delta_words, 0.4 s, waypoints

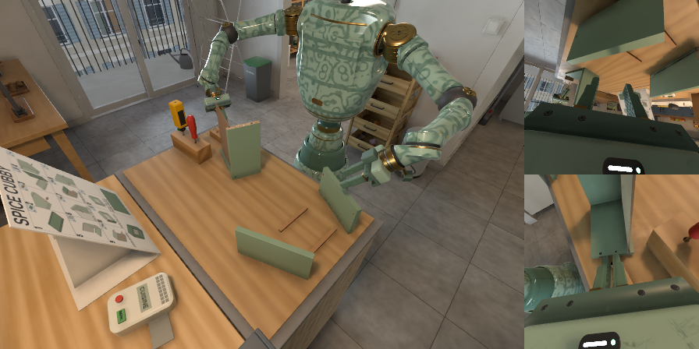R -167 591 956, 33 71 -63, -89 0 -46, 6. L 243 511 529, -64 73 23, -35 -1 -94, 44. Base. Camera 704, 0 68 73, 100 1 0

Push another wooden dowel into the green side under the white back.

R right 38 down 22 near 5 tipaway 1 close 6 L right 0 B500500500
